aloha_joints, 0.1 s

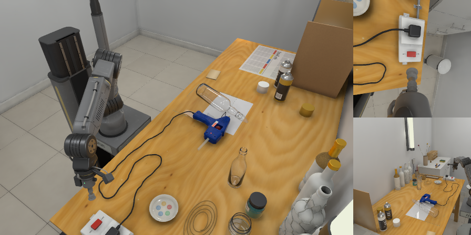R joints 14 23 -46 94 23 51 94, 404 -417 151, 22 -27 -94, 29 -90 33, 40. Torso joints 295. Base. Camera 868 -623 902, -40 62 -67, 84 54 0
[0.252, 0.396, -0.799, 1.640, 0.402, 0.884, 1.639, 1.00, 0.295, 0.000, 0.000, 0.000]

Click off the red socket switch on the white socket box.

[0.244, 0.386, -0.807, 1.633, 0.389, 0.903, 1.648, 1.00, 0.295, 0.000, 0.000, 0.000]
